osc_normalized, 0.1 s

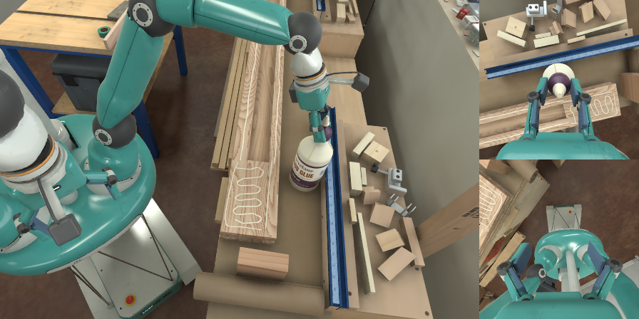R 366 61 305, 0 0 -100, 0 -100 0, 96. L 439 562 223, 36 20 -91, 48 -87 0, 40. Camera 659 124 724, -44 38 -82, 62 78 3

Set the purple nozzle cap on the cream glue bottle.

[0.000, 0.000, 0.000, 0.000, 0.000, 0.000, -1.00, 0.002, -0.001, -0.019, -0.023, 0.039, -0.001, 0.26]
